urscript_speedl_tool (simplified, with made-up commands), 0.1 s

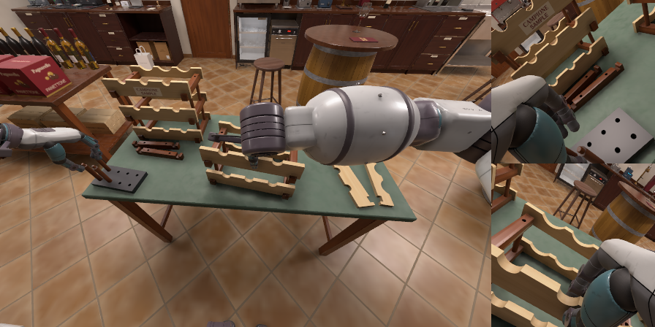R 33 415 359, -2 100 1, 24 -1 97, 8, tips 21 43 153, 29 71 155, 5 72 154. L -559 443 382, 0 100 0, -37 0 -93, 39, tips 21 -28 153, 30 -87 155, 6 -88 155. Base. Head 5 50. Camera 593, 0 77 64, 100 0 0

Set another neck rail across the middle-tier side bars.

right: speedl(in_tool([-0.001, 0.000, 0.035, 0.00, 0.00, 0.00]), a=5)
right: rq_move(255)
right: set_thumb([0.000, 0.000, 0.000])
right: set_index([0.000, 0.000, 0.000])
right: set_middle([0.000, 0.000, 0.000])
left: speedl(in_tool([0.000, 0.000, 0.000, 0.00, 0.00, 0.00]), a=5)
left: rq_move(171)
left: set_thumb([0.000, 0.000, 0.000])
left: set_index([0.000, 0.000, 0.000])
left: set_middle([0.000, 0.000, 0.000])
set_base([0.000, 0.000, 0.00])
set_head([0.00, 0.00])
